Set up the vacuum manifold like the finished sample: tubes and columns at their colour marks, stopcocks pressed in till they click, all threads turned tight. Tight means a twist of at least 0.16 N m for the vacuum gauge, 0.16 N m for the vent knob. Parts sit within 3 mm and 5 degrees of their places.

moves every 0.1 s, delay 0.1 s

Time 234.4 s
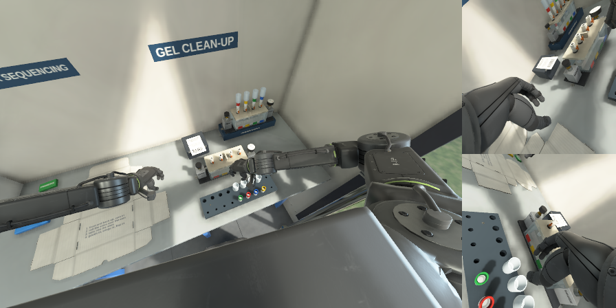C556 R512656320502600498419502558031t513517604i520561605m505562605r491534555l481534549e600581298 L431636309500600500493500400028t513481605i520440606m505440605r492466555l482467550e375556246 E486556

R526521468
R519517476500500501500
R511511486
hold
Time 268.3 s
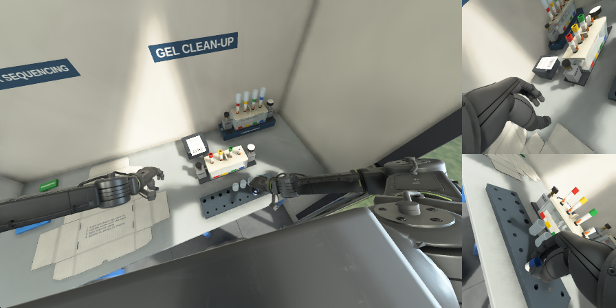C556 R529670312500600499420500560012t512527604i520551606m505552605r492534553l482533548e608583286 L431637309500600500493500400028t513481605i520440606m505440605r492466555l482467550e375557247 E486556

R499473502
R495461512500502500500r500500498l500500498
R490456523500503500500
R485459536500505499500e493484521
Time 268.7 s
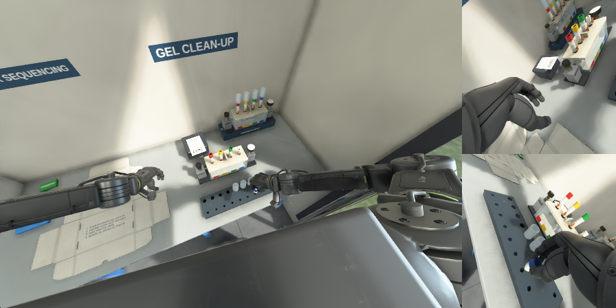C556 R528663314500600499420500560012t512527604i520551606m505552605r492534551l483533546e610579287 L431637309500600500493500400028t513481605i520440606m505440605r492466555l482467550e375557247 E486556

R481465545500506500500r500501498l500500498e486489526
R478470550500507500500e481493528
R478471552500507500500e479494528
R478471552500508500500e477493528
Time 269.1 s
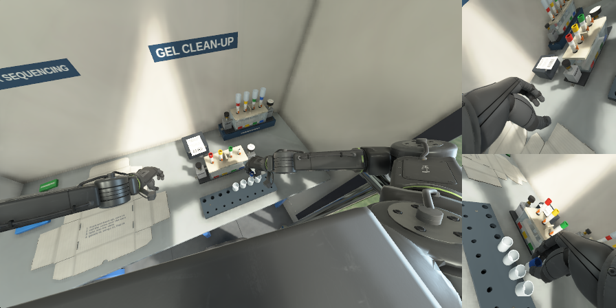C556 R522649330500600499425501566012t512527604i520551606m505552605r492534548l482533543e605574297 L431637309500600500493500400028t513481605i520440606m505440605r492466555l482467550e375557247 E486556

R478471551501507500500r500501499l500501500
R479473548501507500500
R481476544501506500500
R485481536501505500500
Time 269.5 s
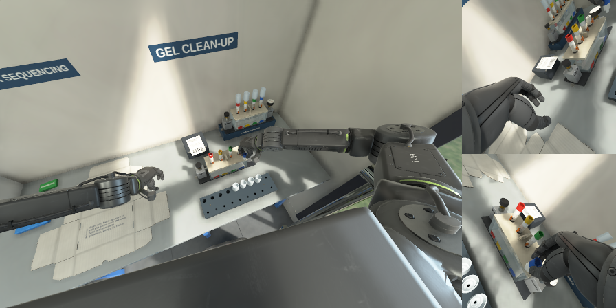C556 R514639348500600499431501572012t512527604i520551606m505552605r492535548l482534543e596572306 L431637309500600500493500400028t513481605i520440606m505440605r492466555l482467550e375557246 E486556

R489488527
R494497515500502500500
R497504506
R500505501
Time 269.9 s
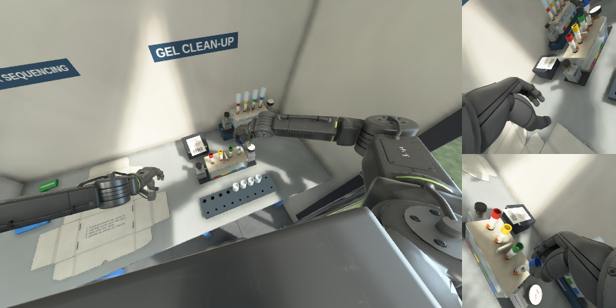C556 R511636357500600499433501575012t512527604i520551606m505552605r492535548l482534543e592571309 L431637308500600500493500400028t513481605i520440606m505440605r492466555l482467550e375557246 E486556

hold
R501501498501500500500
hold
hold
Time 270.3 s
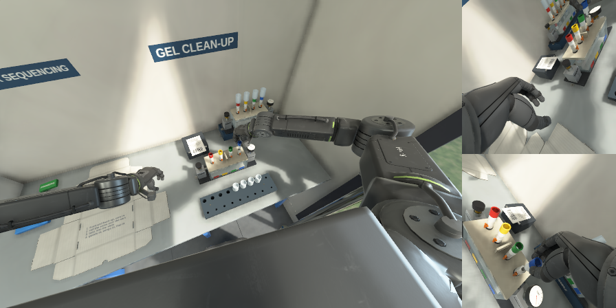C556 R511637357500600499434501575012t512527604i520551606m505552605r492535548l482534543e592572309 L431637308500600500493500400028t513481605i520440606m505440605r492466555l482467550e375557246 E486556

R500499499t500509498r499501499l500501499
R500500499500500501500
R501501498501500502500
R502503497501500503500
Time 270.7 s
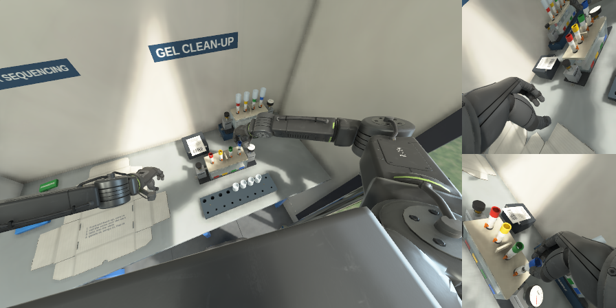C556 R511637357500600499434500575012t512527605i520551606m505552605r491536547l482535542e592573309 L431637308500600500493500400028t513481605i520440606m505440605r492466555l482467550e375557246 E486556

R502505498
R501506498
R500507499
R500507499
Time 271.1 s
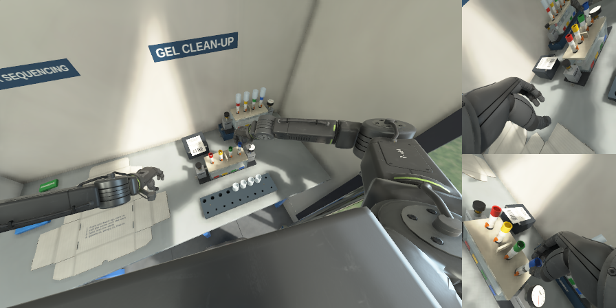C556 R511639357497600500434498575012t512527605i520551606m505552605r491536547l482535542e592574308 L431637308500600500493500400028t513481605i520440606m505440605r492466555l482467550e375557246 E486556

R500506499
R501506499
R501506499
hold
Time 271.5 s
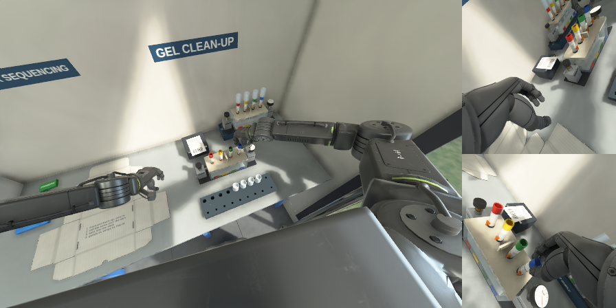C556 R511642357497600500434498575012t512527605i520551606m505552605r491536547l482535542e592575308 L431637308500600500493500400028t513481605i520440606m505440605r492466555l482467550e375557246 E486556

R500503499
R500499499
hold
hold
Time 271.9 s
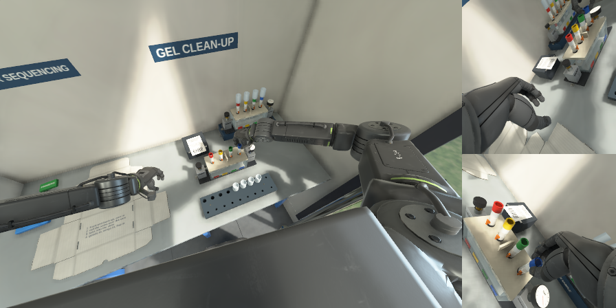C556 R511642357497600500434498575012t512527605i520551605m505552605r491536547l482535542e592575308 L431637309500600500493500400028t513481605i520440606m505440605r492466555l482467550e375557247 E486556

R501500499
hold
hold
Rt501507498i499496499m500497499
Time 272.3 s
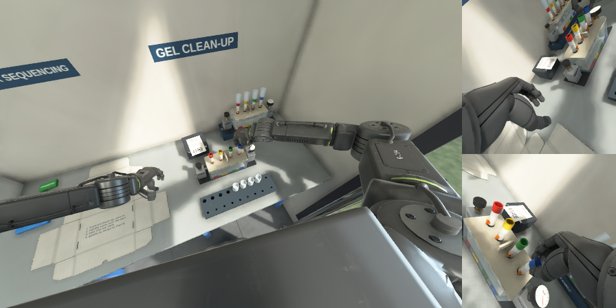C556 R511642357497600500434498575012t512527605i520551605m505552605r491536547l482535542e592575308 L431637309500600500493500400028t513481605i520440606m505440605r492466555l482467550e375557246 E486556

R501499499t500502500i500499500m500499500
Rt500499500i500501500m500501500
R500497498t500498500i500501500m500502500
R500486495t500498500i500502500m500502500
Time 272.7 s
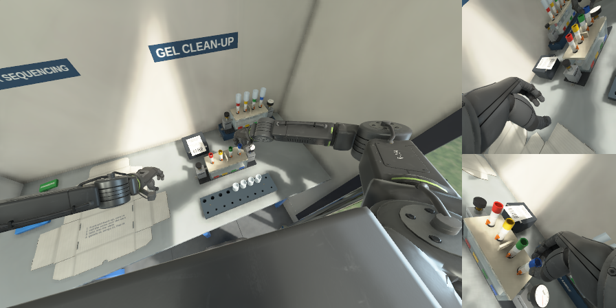C556 R511642357497600500434498575015t512525605i520552606m505553605r491536547l482535542e592575308 L431637308500600500493500400028t513481605i520440606m505440605r492466555l482467550e375557246 E486556

R499475489t500498500i500503500m500503500
R497481471t500494500i500507500m500506500r500500501l500500501
R495496453500500499500t501490500i500511500m500511500r500499504l500499503
R493511439t501490500i500511500r501497504l501498505
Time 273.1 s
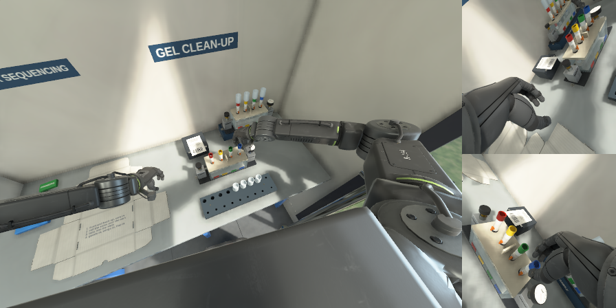C556 R510636349498600500434498575027t512519605i520559606m505560605r491536548l481535543e595574306 L431637308500600500493500400028t513481605i520440606m505440605r492466555l482467550e375557246 E486556

R493519435500500498500r500498505l500499503
R492524436r500500503l501499504e500522488
R493530440r500500503l501499503e496524489
R494539452
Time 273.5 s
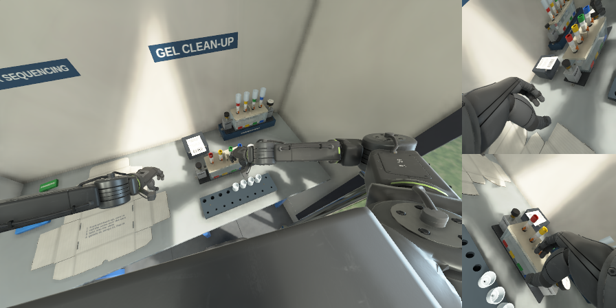C556 R507644327499600501434499575040t512513605i520566606m505566605r492534553l482533548e596581301 L431637309500600500493500400028t513481605i520440606m505440605r492466555l482467550e375557247 E486556

R496547465499500499500r500500502l500500501
R498545480l500500501
R500537490r500500501
R500523496
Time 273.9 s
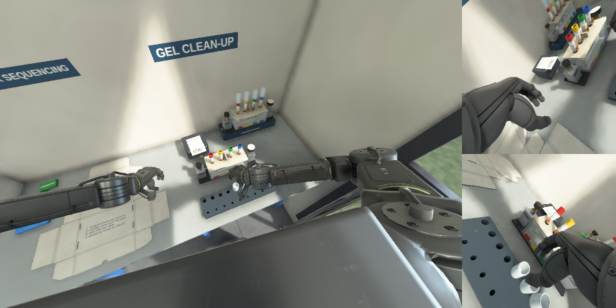C556 R506658319500600500434500575040t512513605i520566606m505566605r492534555l482533550e594589298 L431637309500600500493500400028t513481605i520440606m505440605r492466555l482467550e375557247 E486556

hold
hold
hold
hold
R501505500t500506500i500494500m500495500
